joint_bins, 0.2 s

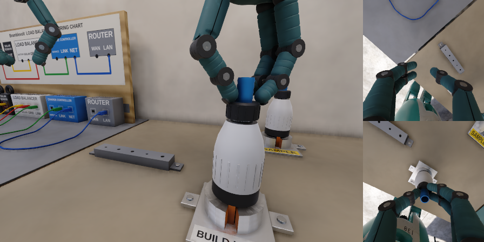R joints 130 52 -87 116 113 -80 158, 378 -38 1009, 0 -1 -100, 35 -94 1, 13, tips 0 -14 143, 12 15 145, -12 18 146. L joints 107 86 -65 107 -71 101 -10, 450 299 1060, -1 -1 -100, 54 -84 1, 26, tips 0 22 145, 12 -21 147, -12 -21 147. Torso joints 433. Base. Head 6 14. Camera 196 9 1019, 96 9 -25, 10 -100 0

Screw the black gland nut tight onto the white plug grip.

127 128 128 129 127 128 127 0 128 119 133 128 135 131 128 135 131 128 128 128 128 128 128 128 53 128 128 128 128 128 128 128 128 128 128 128 128 128 128 128
